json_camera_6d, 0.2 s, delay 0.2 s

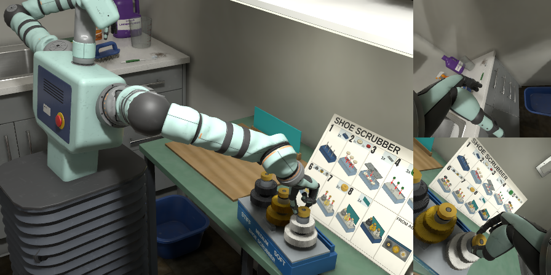R 233 173 1202, -2 89 45, 93 -15 34, 11, tips 10 22 104, 17 54 105, 5 37 54. L -382 -409 1956, -2 89 45, -19 44 -88, 81, tips 13 10 103, 18 -89 104, 3 -90 105. Base. Camera 862, 2 -89 -45
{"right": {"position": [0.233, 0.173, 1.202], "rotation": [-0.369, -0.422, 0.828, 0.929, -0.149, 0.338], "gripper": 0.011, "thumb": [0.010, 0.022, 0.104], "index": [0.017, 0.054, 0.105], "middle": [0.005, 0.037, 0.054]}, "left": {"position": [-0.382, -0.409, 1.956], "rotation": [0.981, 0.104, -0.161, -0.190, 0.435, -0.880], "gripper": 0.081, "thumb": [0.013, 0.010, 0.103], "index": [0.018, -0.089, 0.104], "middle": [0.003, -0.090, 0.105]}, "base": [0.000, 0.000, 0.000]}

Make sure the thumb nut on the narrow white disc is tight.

{"right": {"position": [0.235, 0.173, 1.201], "rotation": [-0.236, -0.437, 0.868, 0.971, -0.086, 0.221], "gripper": 0.000, "thumb": [0.020, 0.049, 0.094], "index": [0.017, 0.030, 0.095], "middle": [0.005, 0.037, 0.053]}, "left": {"position": [-0.380, -0.409, 1.956], "rotation": [0.981, 0.105, -0.161, -0.190, 0.435, -0.880], "gripper": 0.081, "thumb": [0.013, 0.010, 0.103], "index": [0.018, -0.089, 0.104], "middle": [0.003, -0.090, 0.105]}, "base": [0.000, 0.000, 0.001]}
